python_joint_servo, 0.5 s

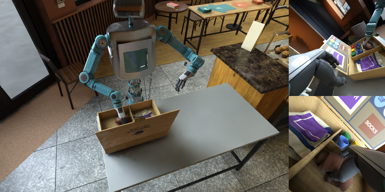R joints 19 39 -54 99 5 -55 60, 425 -217 30, 0 0 -100, 100 0 0, 30, tips 15 23 124, 21 66 125, 4 69 125. L joints 42 45 -24 97 88 -69 -36, 507 208 332, 14 -27 -95, -45 84 -31, 45, tips 15 -17 124, 21 -77 125, 4 -77 125. Torso joints 419. Base. Camera 1297 -305 1162, -68 21 -70, 31 95 -2
right.servo_j([0.335, 0.689, -0.934, 1.719, 0.084, -0.955, 1.042])
right.gripper.move(0.030)
right.move_thumb(0.015, 0.023, 0.124)
right.move_index(0.021, 0.066, 0.125)
right.move_middle(0.004, 0.069, 0.125)
left.servo_j([0.739, 0.779, -0.427, 1.700, 1.544, -1.211, -0.625])
left.gripper.move(0.045)
left.move_thumb(0.015, -0.017, 0.124)
left.move_index(0.021, -0.077, 0.125)
left.move_middle(0.004, -0.077, 0.125)
torso.move(0.419)
base.move(0.000, 0.000, 0.000)

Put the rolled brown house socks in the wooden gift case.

right.servo_j([0.340, 0.646, -0.941, 1.715, 0.058, -0.987, 1.046])
right.gripper.move(0.040)
right.move_thumb(0.015, 0.020, 0.124)
right.move_index(0.021, 0.074, 0.125)
right.move_middle(0.004, 0.074, 0.125)
